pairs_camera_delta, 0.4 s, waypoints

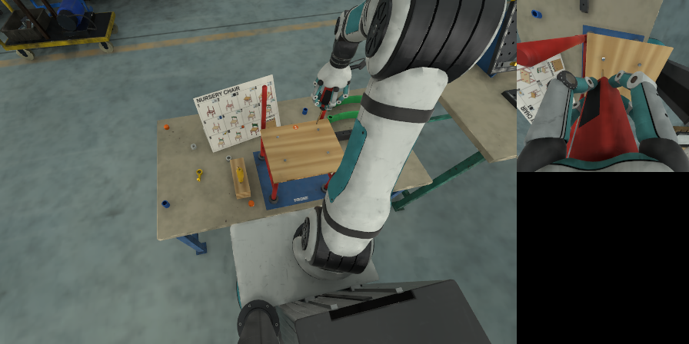R 244 -260 801, 0 47 88, -55 73 -40, 40, tips 0 -27 146, 27 -10 146, 17 23 144, -11 26 145, -24 -5 145. Base. Head -12 62. Camera 1033, 0 -47 -88

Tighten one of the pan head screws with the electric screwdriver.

position x=+15 y=+5 z=+14 rotation rx=+0.3 ry=+1.4 rz=+2.2 grip=-15 thumb thumb_x=+0 thumb_y=+25 thumb_z=-14 index index_x=-34 index_y=+11 index_z=-23 middle middle_x=-16 middle_y=-24 middle_z=-17 ring ring_x=+14 ring_y=-29 ring_z=-19 little little_x=+31 little_y=+8 little_z=-21 | base forward=+0 left=+0 turn_left=+0.0 | head pan=+0.1 tilt=+0.0
